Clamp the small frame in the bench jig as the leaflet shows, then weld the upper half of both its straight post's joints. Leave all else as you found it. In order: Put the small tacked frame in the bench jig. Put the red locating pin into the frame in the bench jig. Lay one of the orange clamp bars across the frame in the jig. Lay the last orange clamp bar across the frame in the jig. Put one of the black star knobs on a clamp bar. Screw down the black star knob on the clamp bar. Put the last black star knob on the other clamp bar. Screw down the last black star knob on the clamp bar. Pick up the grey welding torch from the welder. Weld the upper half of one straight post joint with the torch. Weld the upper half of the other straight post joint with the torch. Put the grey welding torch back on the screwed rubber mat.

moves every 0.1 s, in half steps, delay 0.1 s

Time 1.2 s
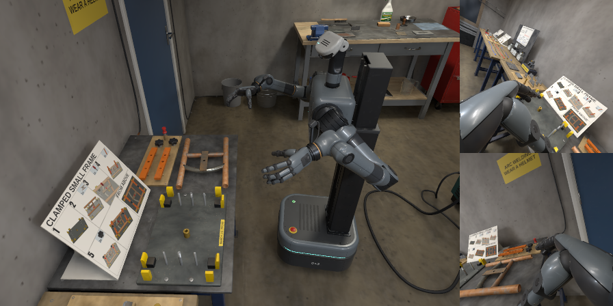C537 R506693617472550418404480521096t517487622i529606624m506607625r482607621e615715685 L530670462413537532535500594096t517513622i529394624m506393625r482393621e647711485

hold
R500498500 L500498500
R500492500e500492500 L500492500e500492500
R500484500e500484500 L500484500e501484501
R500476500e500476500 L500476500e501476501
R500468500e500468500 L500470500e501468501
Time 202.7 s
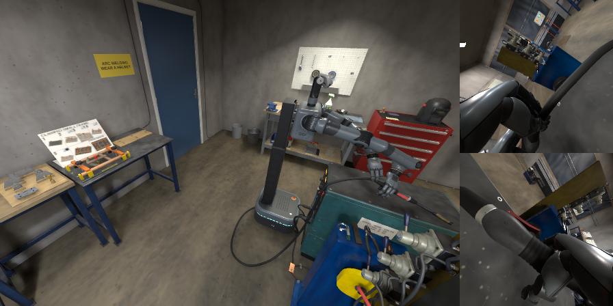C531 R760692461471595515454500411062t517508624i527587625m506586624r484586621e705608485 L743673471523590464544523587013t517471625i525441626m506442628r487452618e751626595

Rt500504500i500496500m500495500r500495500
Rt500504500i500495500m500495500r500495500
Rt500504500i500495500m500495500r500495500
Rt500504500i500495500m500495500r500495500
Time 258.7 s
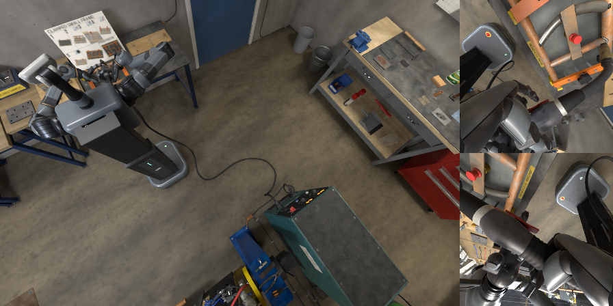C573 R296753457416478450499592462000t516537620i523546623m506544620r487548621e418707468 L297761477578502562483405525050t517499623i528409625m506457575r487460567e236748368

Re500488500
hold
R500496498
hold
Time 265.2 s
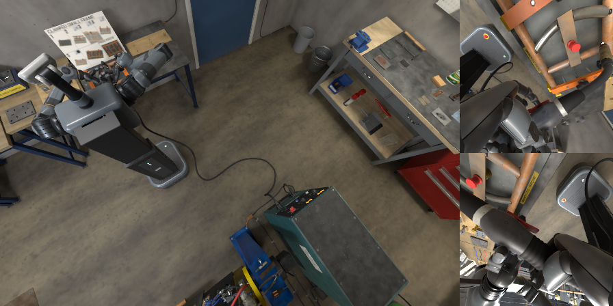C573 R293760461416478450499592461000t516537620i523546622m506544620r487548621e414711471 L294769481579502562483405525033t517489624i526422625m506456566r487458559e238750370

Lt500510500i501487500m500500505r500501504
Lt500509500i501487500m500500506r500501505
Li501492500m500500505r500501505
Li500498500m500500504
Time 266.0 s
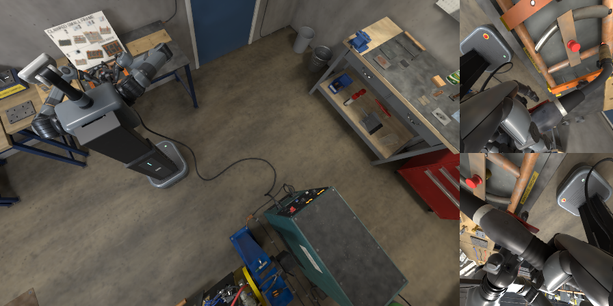C573 R293760461416478450499592461000t516537620i523546622m506544620r487548621e414711471 L294769481579502562483405525050t516499624i528409625m506456575r487460566e238750370

hold
R502492496 L502496496
R501488494 L504490496
R503482492 L505484491
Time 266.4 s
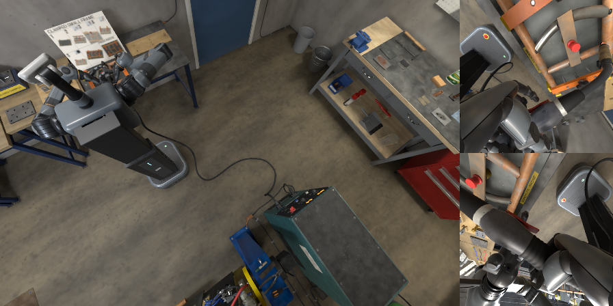C573 R293760461416478450499592461000t516537620i523546622m506544620r487548621e414711470 L294769480579502562483405525050t516499624i528409625m506456575r487460567e238750370

R507476489 L507478489
R508470485 L509474487
R508468485 L509472487
R507470487 L509472487
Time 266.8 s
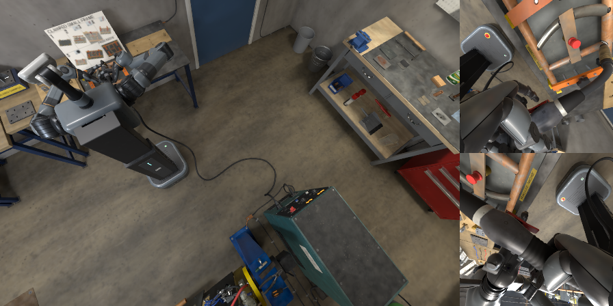C573 R295755458416478450499592461000t516537620i523546622m506544620r487548621e417708469 L295764478578502562483405525050t516499624i528409625m506456575r487460567e236748368

R505474489 L507476487
R503480492 L505482491
R503486494 L504488496
R502490496
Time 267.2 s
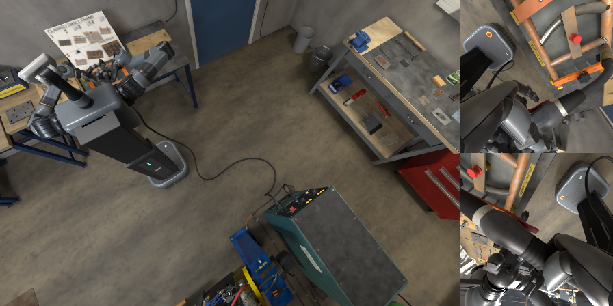C573 R296751457416478450499592462000t516537620i523546622m506544620r487548621e419706468 L296760476578502562483405525050t516499624i528409625m506456575r487460567e235747368

Re498490500 L502496498
R500496498
hold
hold
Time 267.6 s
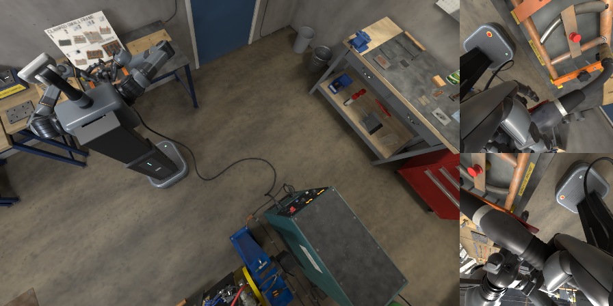C573 R296750456416478450499592462000t516537620i523546622m506544620r487548621e419705468 L297759476579502562483405525050t516499624i528409625m506456575r487460567e235747368

hold
hold
R500484500500498496500 L491488491498500498500t500502500i500498500
R500466504495500494500 L482472484493500495500
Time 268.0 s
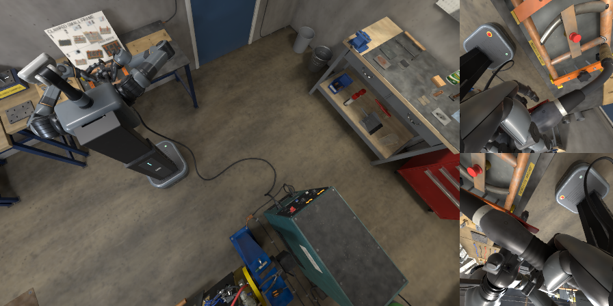C573 R296750456416478450499592461000t516537620i523546622m506544620r487548621e418704468 L296759476579502562483405525051t516499624i528409625m506456575r487460567e235746367

R499442510489500491500 L469450477487500491500i500498500
R498422514482500486500 L463432476483500488500
R494408521480500484500 L466420486478502484500
R493404525478500484500 L473416497476502483500
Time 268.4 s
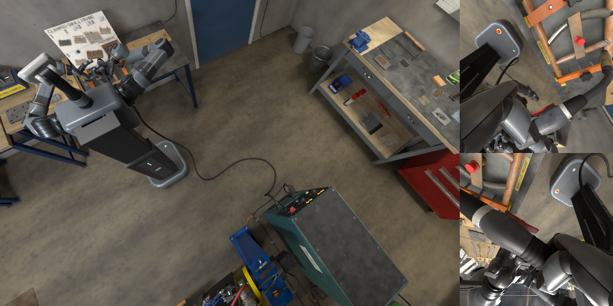C573 R296737459414479453506587451000t516537620i523546622m506544620r487548621e418699468 L289747472579503562476410535054t516501623i528406625m506456575r487460567e231741367

R492404531476500483500e481472506 L483418512474500483500
R488408536474500483500e477472509 L493424523474500483500
R486418538474500483500e473480511 L495432527476502483500
R484430538474500483500e467486514 L493442527474500483500
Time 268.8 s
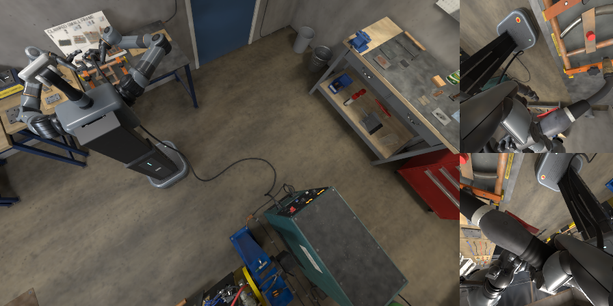C573 R294717467412480457516574435000t516537620i523546622m506544620r487548621e414694470 L286730475580505560466422553054t516501623i528406625m506456575r487460567e231732378

R480446539476500483500e462494516 L491458525474500483500
R476462539476500483500e454500519 L487474526476500483500
R474476539474500483500e450504520 L483490528476500483500
R472488539474500483500e450506518 L483498528476500483500
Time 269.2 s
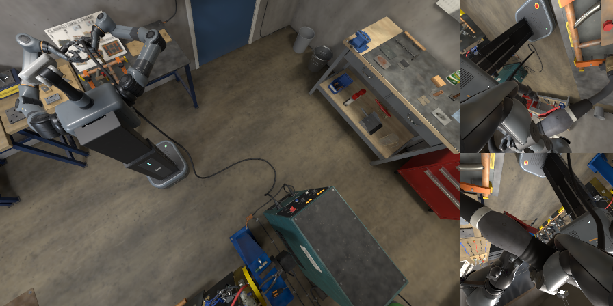C573 R290708476410483460524557422000t515537620i523545622m506544620r487548621e405694474 L284722481581507559457439567054t516501623i528406625m506456575r487460567e236727388

R473496541474500481500e447508516 L483504528474500483500
R473500541476502481500t505523492e447510514 L481508528474500485500
R472502537478502482500e447512512 L483510526478498486500
R476504533478502484500e451512510 L486510522480498486500
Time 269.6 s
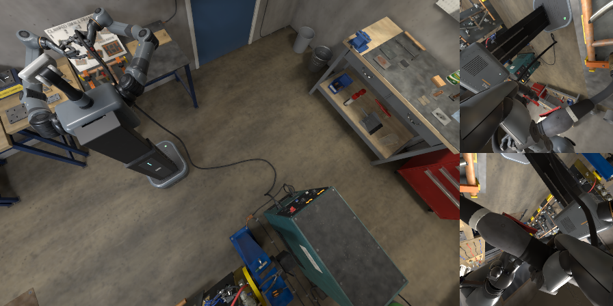C573 R284708486408487463530538412000t515537620i523545622m506544620r487548621e393697477 L279723488582509557451460577054t516501623i528406625m506456575r487460567e243723397

R482504522484500488500e466508504 L490510515485500490500
R491502513491500491500e476502503 L493506509491500495500
R496498504e488500501 L498502502496500498500
R500494498497502494500e498498500
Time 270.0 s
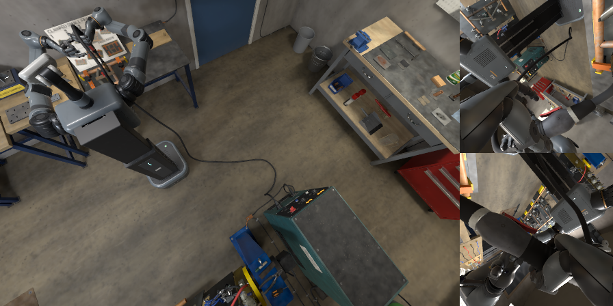C573 R280710491407489464532527409000t515537620i523545622m506544620r487548621e387699478 L277726492582509556449471581054t516501623i528406625m506456575r487460567e248720402

Re502498500
R500496496498500496500
R500496498498500496500
hold
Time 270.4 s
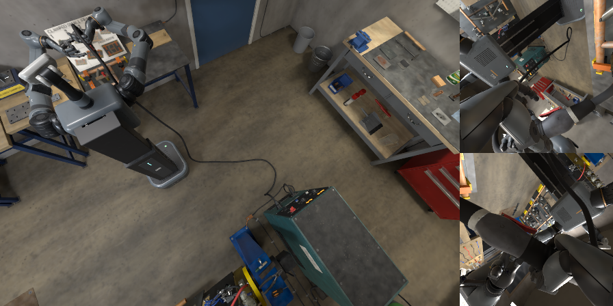C573 R280710491407489465532526409000t515537620i523545622m506544620r487548621e387699478 L277726491583509556449471581054t516501623i528406625m506456575r487460567e248720402

L502498498
hold
hold
R502496496497500494500
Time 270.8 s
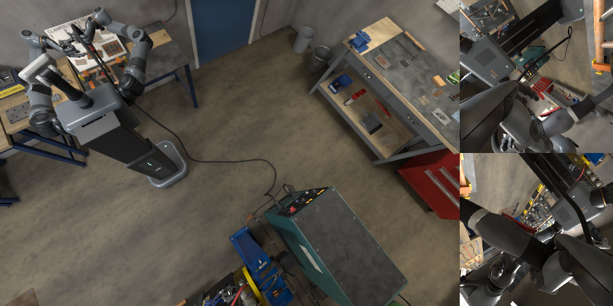C573 R280710491407489465531526409000t515537620i523545622m506544620r487548621e387699478 L277726491582509556449471581054t516501623i528406625m506456575r487460567e248720402

hold
hold
R500494498
hold
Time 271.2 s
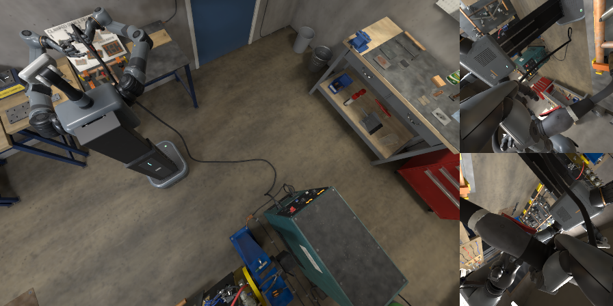C573 R280710491407490465532525408000t515537620i523545622m506544620r487548621e388699478 L277726491582509556449471581054t516501623i528406625m506456575r487460567e248720402

hold
hold
hold
Rt506523491
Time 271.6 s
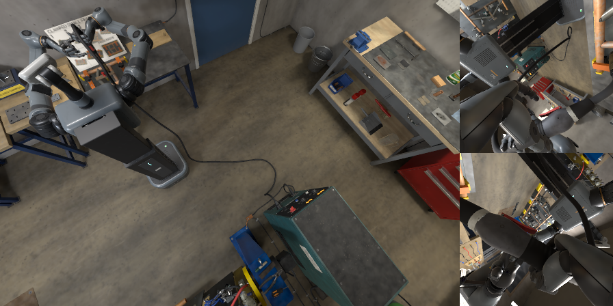C573 R280710491407490465532525408000t515537620i523545622m506544620r487548621e387699478 L277726491582509556449471581054t516501623i528406625m506456575r487460567e248720402

hold
hold
hold
hold
